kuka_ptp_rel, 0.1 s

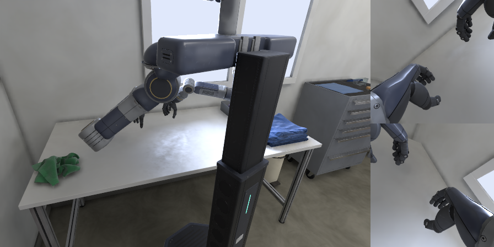R joints 48 48 -90 103 26 -67 38, 496 -100 963, 2 1 -100, 95 30 3, 44, tips 15 18 125, 21 76 125, 4 76 126, -12 76 122, -28 79 109. L joints 48 50 -92 103 27 -66 40, 496 99 963, 3 -1 -100, -95 30 -3, 44, tips 15 -17 124, 21 -76 125, 4 -76 125, -12 -77 121, -28 -79 109. Torso joints 691. Base. Camera -441 547 1491, 69 -57 -46, -62 -78 4

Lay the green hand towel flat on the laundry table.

R: GRIP(43.8)
L: PTP_REL {A1 0.06, A2 -0.01, A3 -0.02, A4 0.05, A5 -0.01, A6 0.00, A7 -0.01}
L: GRIP(44.1)
SET_base({forward 6.8, left 27.5, turn_left 1.22})
